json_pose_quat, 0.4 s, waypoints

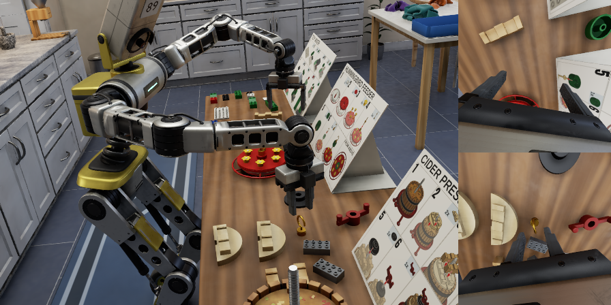R 588 -291 865, 0 0 -100, 78 63 0, 38. L 488 288 912, 0 -1 -100, 99 -16 0, 110. Base. Camera 688 -1250 1506, -24 86 -44, 97 22 -10
{"right": {"position": [0.588, -0.291, 0.865], "rotation": [0.001, 0.432, 0.902, -0.001], "gripper": 0.038}, "left": {"position": [0.488, 0.288, 0.912], "rotation": [0.001, 0.760, 0.649, -0.003], "gripper": 0.110}, "base": [0.000, 0.000, 0.000]}

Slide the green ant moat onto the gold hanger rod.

{"left": {"position": [0.533, 0.372, 0.861], "rotation": [0.000, 0.631, 0.776, 0.000]}}
